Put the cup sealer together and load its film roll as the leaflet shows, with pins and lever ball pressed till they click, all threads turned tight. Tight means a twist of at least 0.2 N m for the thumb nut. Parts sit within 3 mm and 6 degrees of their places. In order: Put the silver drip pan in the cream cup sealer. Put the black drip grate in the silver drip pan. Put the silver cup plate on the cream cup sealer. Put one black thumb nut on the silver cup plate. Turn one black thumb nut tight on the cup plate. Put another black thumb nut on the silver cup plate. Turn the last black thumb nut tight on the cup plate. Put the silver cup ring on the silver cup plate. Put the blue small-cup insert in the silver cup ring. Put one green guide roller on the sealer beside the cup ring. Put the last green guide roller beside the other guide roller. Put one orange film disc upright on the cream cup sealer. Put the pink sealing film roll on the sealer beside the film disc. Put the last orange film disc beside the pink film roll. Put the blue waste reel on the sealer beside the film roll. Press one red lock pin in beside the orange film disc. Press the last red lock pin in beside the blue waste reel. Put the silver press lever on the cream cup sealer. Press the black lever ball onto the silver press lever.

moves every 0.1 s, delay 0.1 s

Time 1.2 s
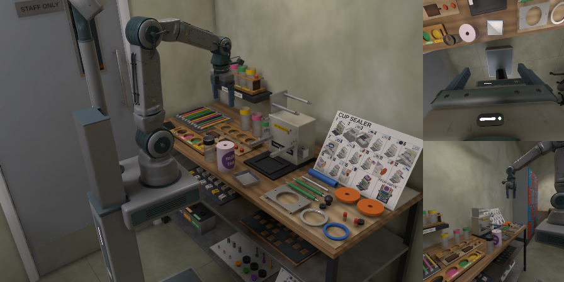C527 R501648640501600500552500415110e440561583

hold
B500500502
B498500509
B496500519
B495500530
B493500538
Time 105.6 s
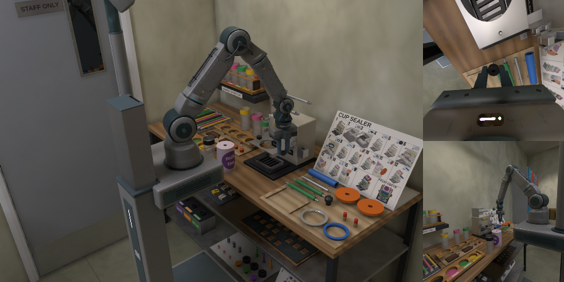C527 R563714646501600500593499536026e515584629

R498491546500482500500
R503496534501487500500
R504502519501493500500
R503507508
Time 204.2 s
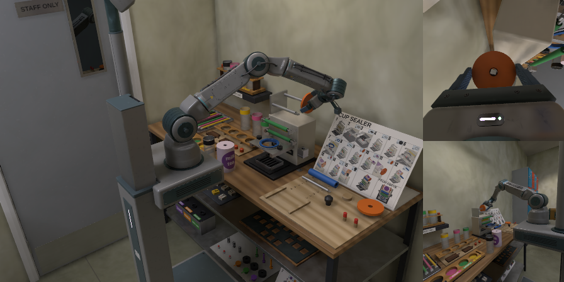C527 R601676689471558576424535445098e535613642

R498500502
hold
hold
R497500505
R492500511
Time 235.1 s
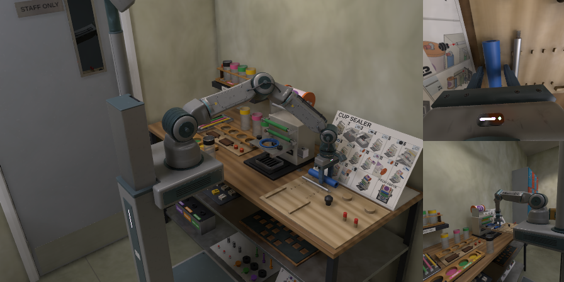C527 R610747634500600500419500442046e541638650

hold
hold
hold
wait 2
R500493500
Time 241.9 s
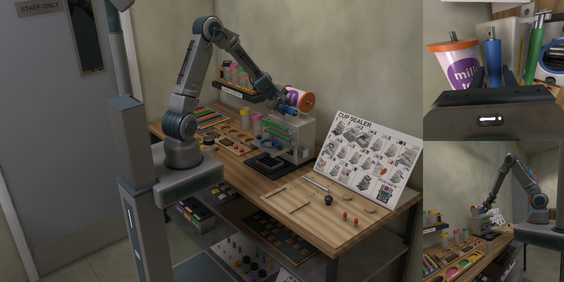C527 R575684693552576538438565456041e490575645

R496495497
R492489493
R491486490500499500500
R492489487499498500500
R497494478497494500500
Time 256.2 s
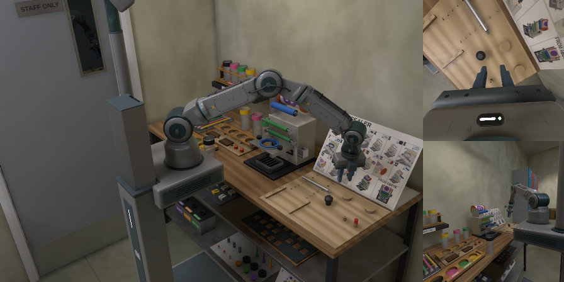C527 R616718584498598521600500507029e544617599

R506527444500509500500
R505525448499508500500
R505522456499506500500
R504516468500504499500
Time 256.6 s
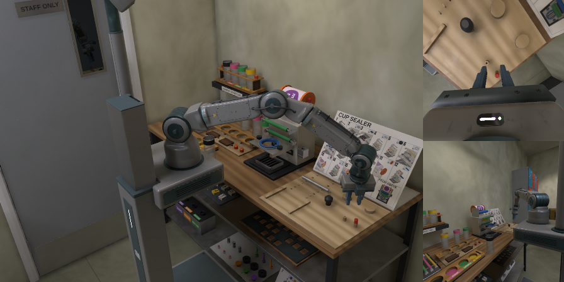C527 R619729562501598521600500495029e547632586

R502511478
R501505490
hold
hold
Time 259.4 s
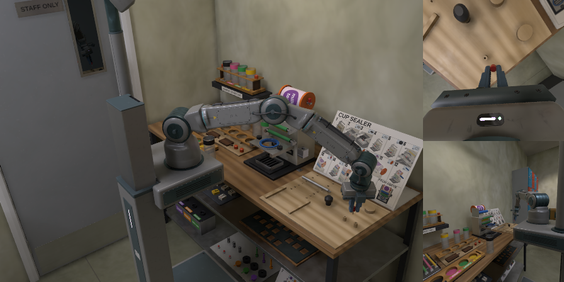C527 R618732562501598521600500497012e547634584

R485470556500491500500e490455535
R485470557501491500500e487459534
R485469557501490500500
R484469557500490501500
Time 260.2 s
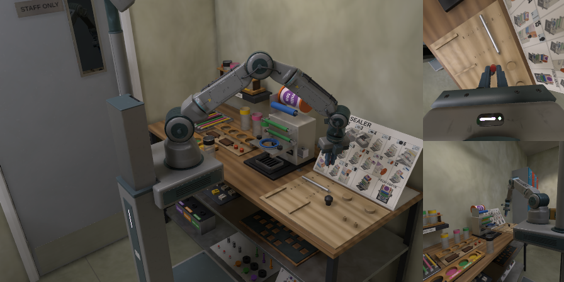C527 R604707609496598520597500523012e535601611

R485470557501490500500
R485470556501491500500e479482526
R484470556500491500500
R484470557500491500500
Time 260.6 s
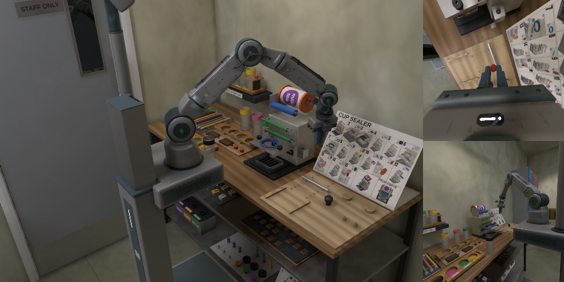C527 R598694632493598520593499536012e526592622

R485470557500491501500
R486469555500491501500
R486470555500491500500
R486472551500491500500
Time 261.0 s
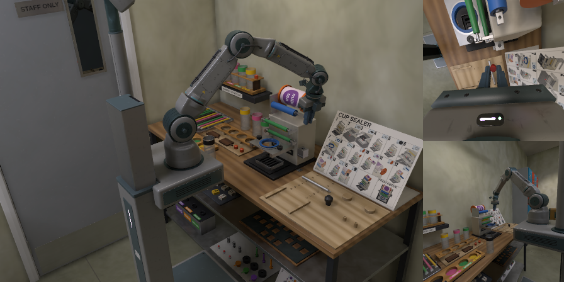C527 R591682656490598518588500548012e519587631

R489479541501493500500
R492486530501495500500
R496496517501497500500
R498503508
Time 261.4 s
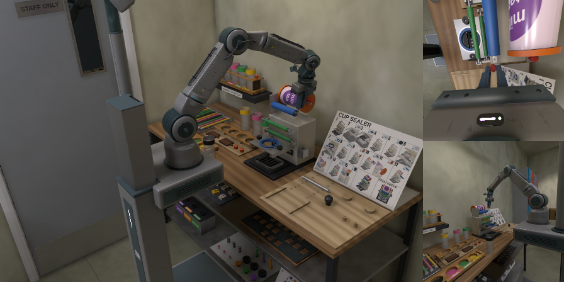C527 R586673673489598518582499557012e514585636

R500505502
hold
R500501500
hold
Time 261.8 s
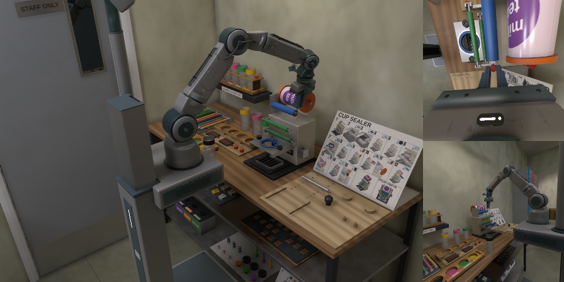C527 R585674675489598518581499558012e515586637

hold
hold
hold
R500503500499500500500
R500505500
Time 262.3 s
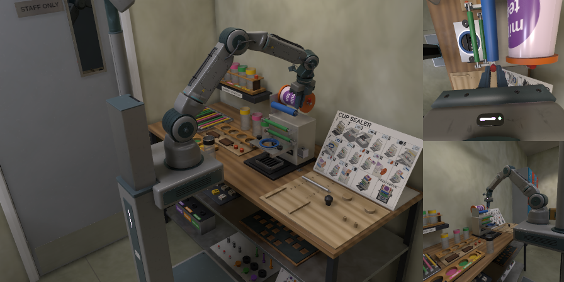C527 R585674675489598518581499558012e515586637

R500505500
R500505500
R500505500
R500506500
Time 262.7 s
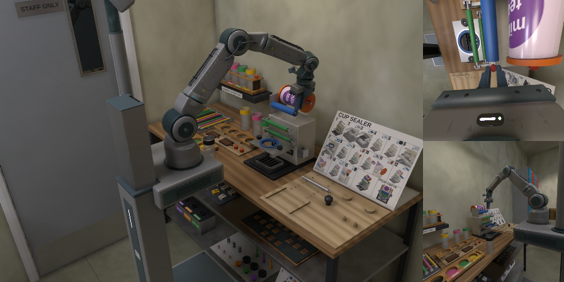C527 R585676675489598517581499558012e515587637

R500506500
R500506500
R500506500
R500506500
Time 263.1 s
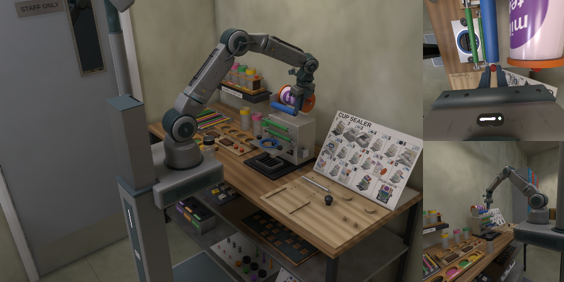C527 R585678676489598517581499558012e516587638

R500505500
R500505500
R500505500
hold
hold
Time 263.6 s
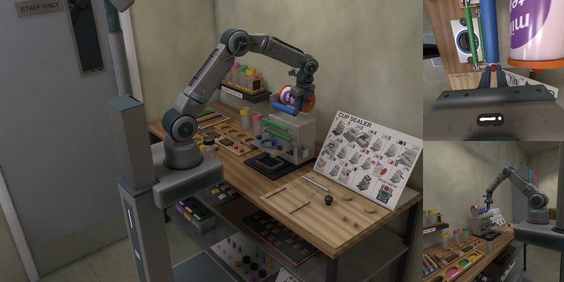C527 R585679676489598518581499558012e516587638

R500506500
R500509500e501502505
R500511500
R500511500
R500511499
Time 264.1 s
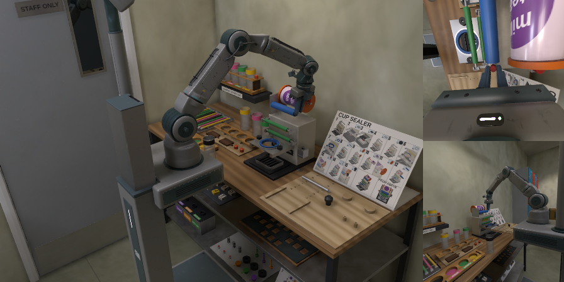C527 R585680676489598518581499558012e516588639

R500513499
hold
hold
R500509499
R500505499
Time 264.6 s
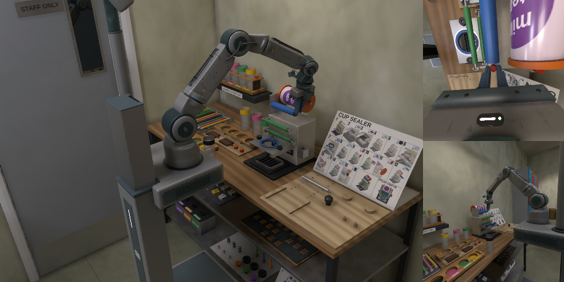C527 R585680676489598518581498558012e517588638

R500501500
R500498500
R500497499
hold
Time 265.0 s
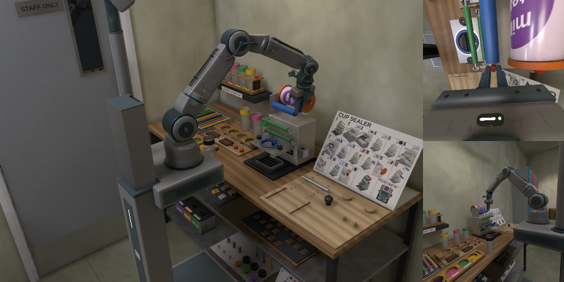C527 R585680676489598517581499558012e516588639

hold
R500500500
hold
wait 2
R500500500500500500511
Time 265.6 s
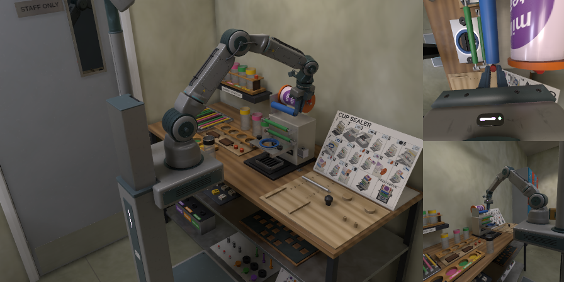C527 R585680676489598517581499558012e516588639

hold
hold
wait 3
R501493497
R503487494
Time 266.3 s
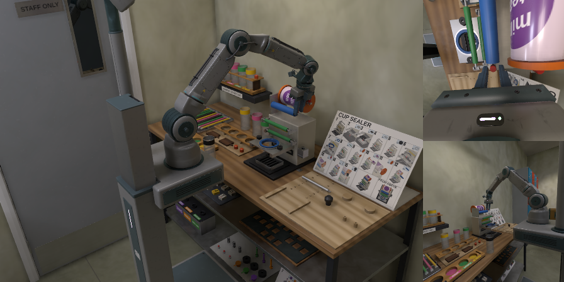C527 R585680676489598517581499558023e516588639

R505489492500502501500
R504497491498506503500
R504505489496511505500
R505510487495516507500
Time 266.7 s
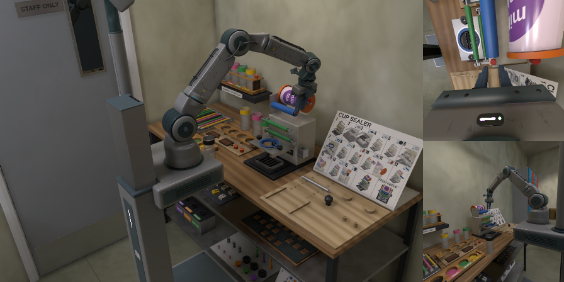C527 R587676673487598517583501555023e517587637

R505516483494521509500
R506519480492525511500
R505521479491528513500
R505522478491530513500
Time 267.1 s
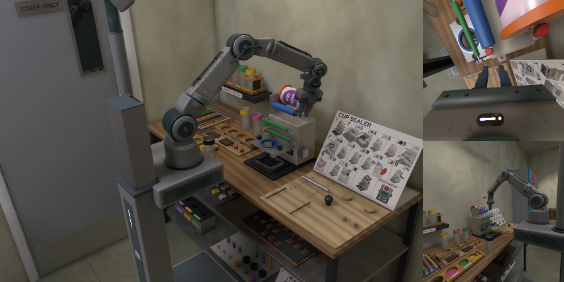C527 R589682666479597512594516529023e522593639

R504523479491530513500
R503522481491529513504
R502522482491529513500
R502522482491530513500e518527499
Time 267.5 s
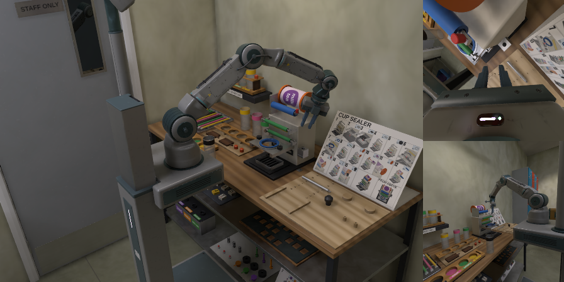C527 R591691657466593511592536484027e531603639

R502522482491530513500
R503522483491530513500
R504522483490530513500
R504522483491529513500
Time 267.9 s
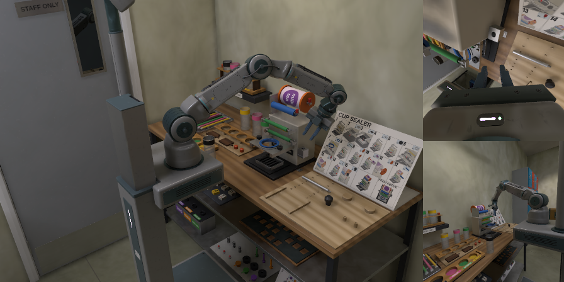C527 R592701650455588517568546443027e538615637

R504522484491529513500
R504523483491530513500
R504523483491530513500
R504523483491530513500
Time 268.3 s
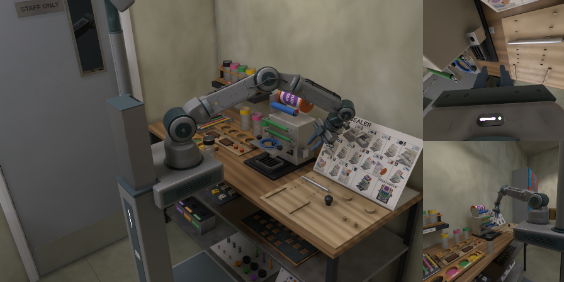C527 R594710643448581526528545415027e545626632

R505523484491530513500
R506524484491530513500
R506524483491529513500
R506524483491529513500
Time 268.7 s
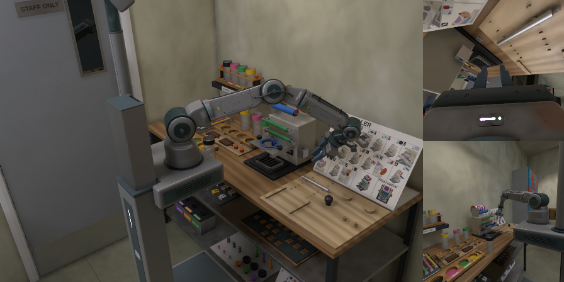C527 R596720636447575539481534408027e550637624

R507524483491530513500e505523485
R507524483491530513500
R507522485491527512500
R506519486492523510500
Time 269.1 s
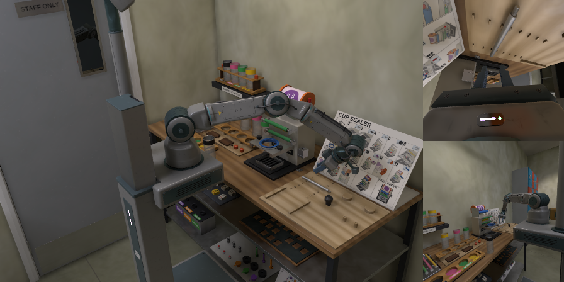C527 R599730629452571551439515422027e552647617

R504515489495517507500
R503511493497511504500
R502506497498505502500
R501502499
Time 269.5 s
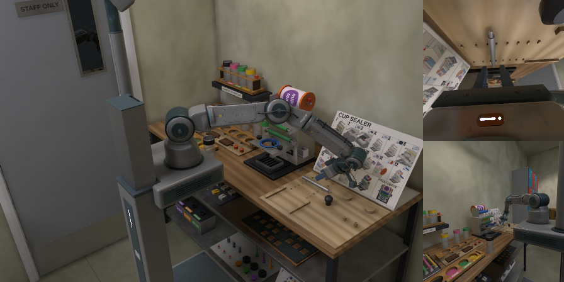C527 R601737624458571557420501440027e553652612

hold
hold
hold
R499504501
R499509502500501500500
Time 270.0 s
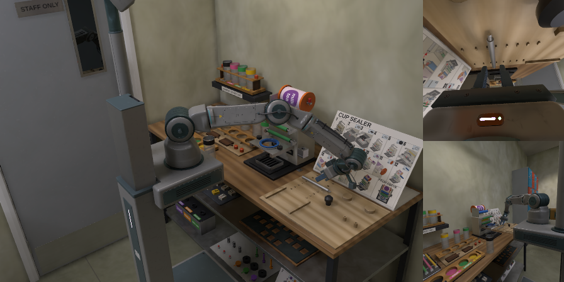C527 R602737624458571557419500441027e553652612

R499515502
R499518502
R498517501
R499513501
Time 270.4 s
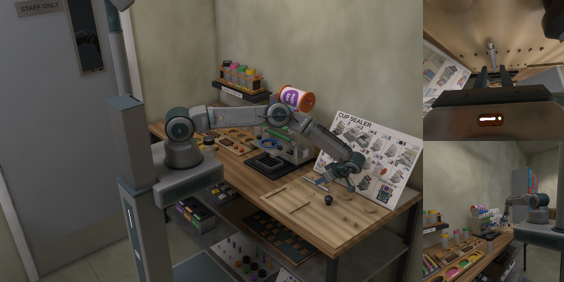C527 R601743625459571557419500442027e553656612

R500507500
hold
hold
R500500500500500500472
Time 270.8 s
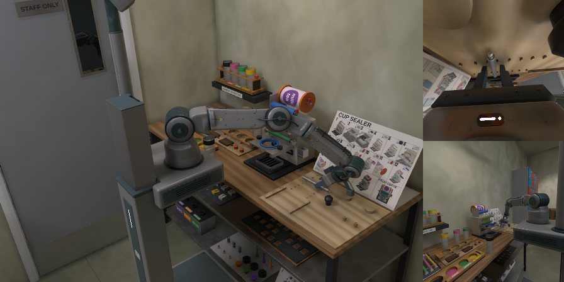C527 R601746625459571557419500442027e553659611

hold
hold
hold
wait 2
R500493500
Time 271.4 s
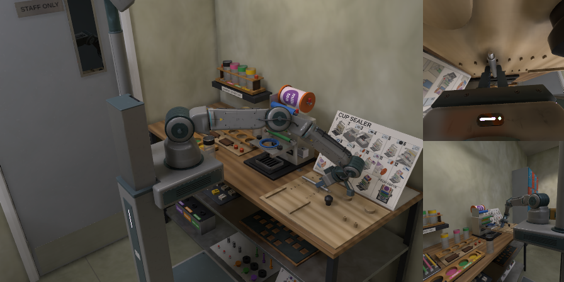C527 R601746625459571557419500442013e553659611

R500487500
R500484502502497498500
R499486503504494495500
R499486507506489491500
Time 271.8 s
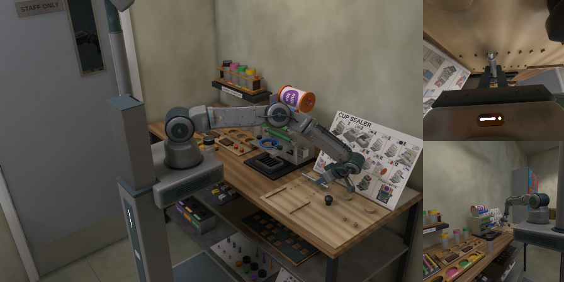C527 R601742625459571557420502440013e553655612

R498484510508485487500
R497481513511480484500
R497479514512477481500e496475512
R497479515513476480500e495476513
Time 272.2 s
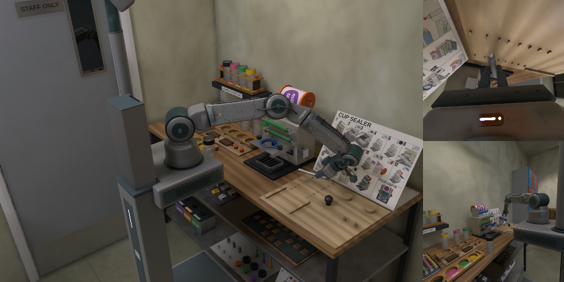C527 R600735630460572557439526425013e552647615

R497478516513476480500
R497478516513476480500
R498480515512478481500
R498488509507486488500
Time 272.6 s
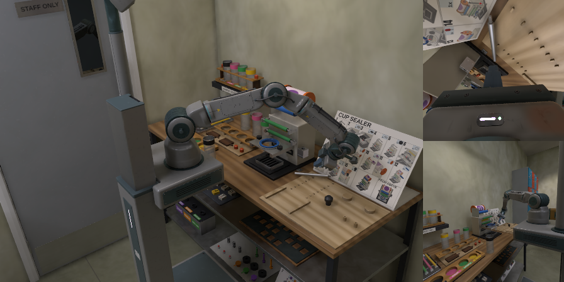C527 R599726636462573557479553418000e550636619

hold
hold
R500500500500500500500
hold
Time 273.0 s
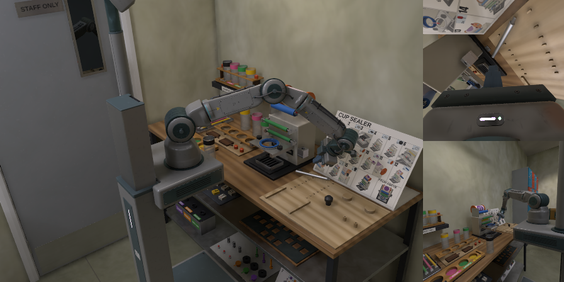C527 R598724638462573557490557419000e549633620

hold
R500503502498502501500
R499506505495504503528
R498511509489508505500
R498514511484511507500
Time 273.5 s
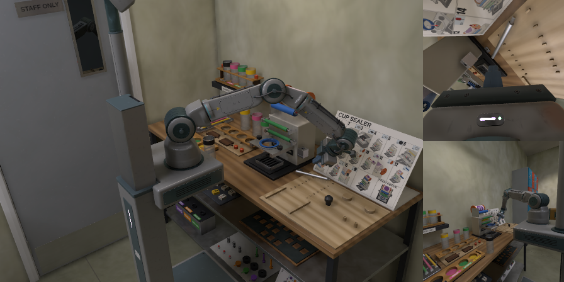C527 R598725639462574555487555417012e549633621

R497517512479515510500
R497519513477517511500
R497518513477517511500
R497516512479515509500
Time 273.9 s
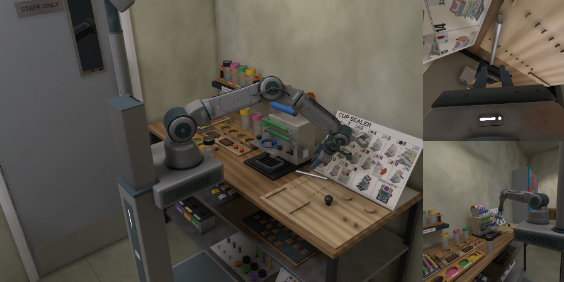C527 R597732644462583541464527411028e547635632

R497513510484511507500
R498510508490508505500
R499506504495504503500
hold
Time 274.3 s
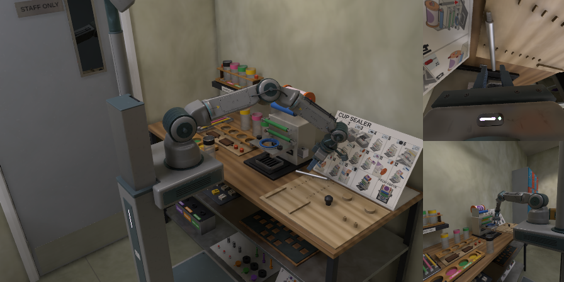C527 R596738648458587528447502415028e546641640

hold
hold
hold
R500504500
R500509500
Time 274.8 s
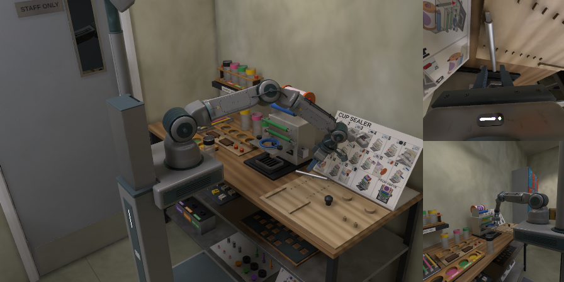C527 R596738648458587527446500416028e546642641

R500516500500501500500
R500518500
R500517500
R500513500
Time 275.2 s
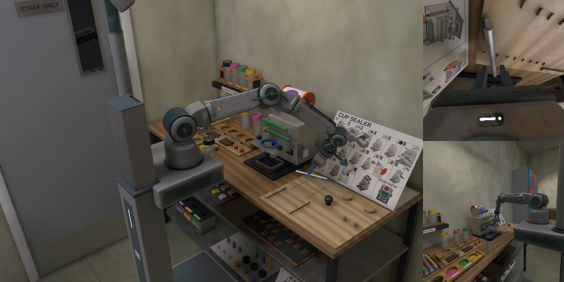C527 R596744648458587527446500416028e547646640

hold
R500502500
hold
R500500500500500500472
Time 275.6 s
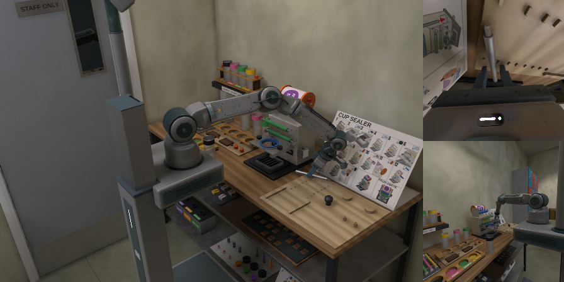C527 R596747648458587527446500416028e547649639

hold
hold
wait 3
R500493500
R500487500
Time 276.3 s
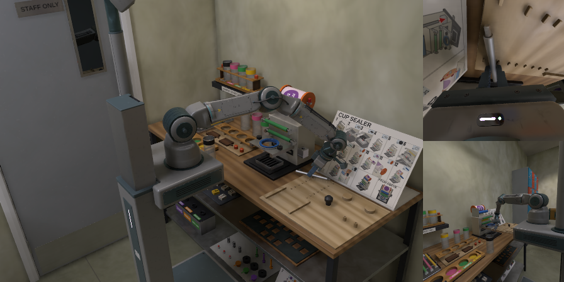C527 R596747648458587527446500416013e547649639

R500485500502497498500e496487505
R499487501504494496500
R500487503507490493500
R500485504510486489500
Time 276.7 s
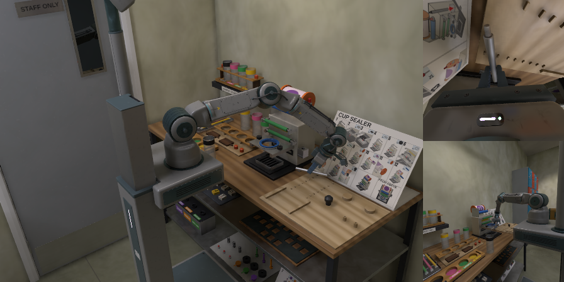C527 R596742649459587528449504414013e546644641

R500482504513481485500
R500481505515478483500
R500480506516477483500
R500480507517476483500
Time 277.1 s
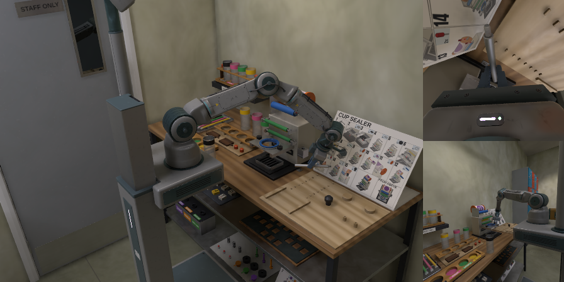C527 R596736651469589534475527407013e544632640

R500479508517476482500
R500478507517477482500
R499477508517477483500e495480486
R498478507516476483500e496483485
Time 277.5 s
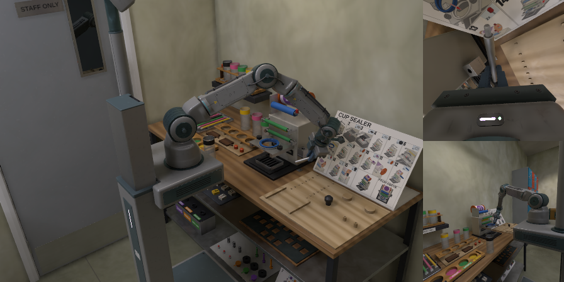C527 R596727654477585547516551415013e542621633

R498479508516476482500e497485483
R498478507517476482500
R498478507517476482500
R498479508517476482500
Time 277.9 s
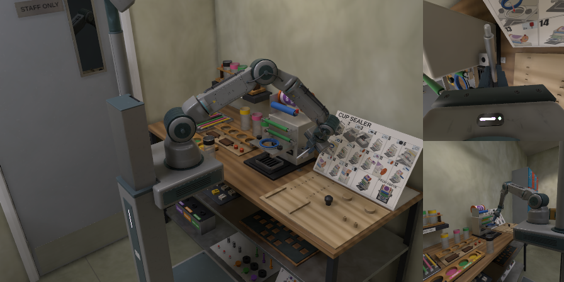C527 R595718657480578559556559441013e541614626

R498478508517476482500
R497477508517477483500
R497478508517477483500
R497481509517476482500
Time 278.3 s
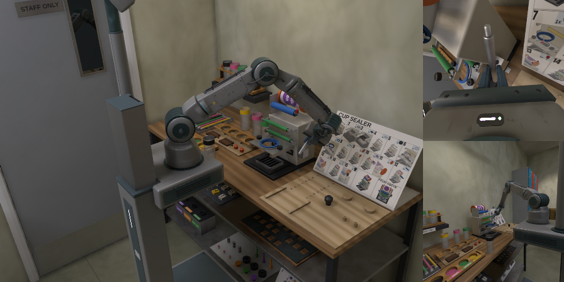C527 R594709660477568570584550479013e541612619

R498486509517476482500
R497490509516477482500
R498494509516478483500
R498498509515479484500
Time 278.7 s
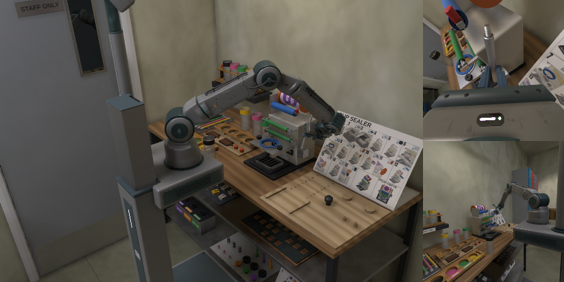C527 R593703664468557575594527520013e543615613

R499502507513483487500e508518500
R499503506509487491500e506515502
R497505505505493495500e504510502
R497507505503497498500
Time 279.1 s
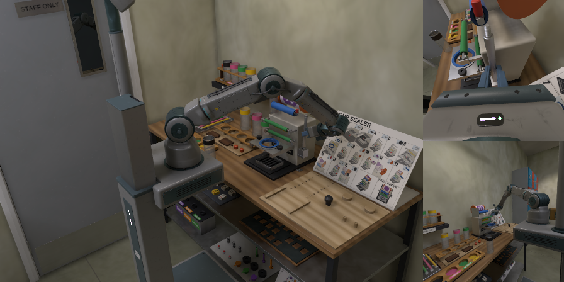C527 R592703667459551576588503547013e546622613

R498505503501499499500
hold
hold
hold
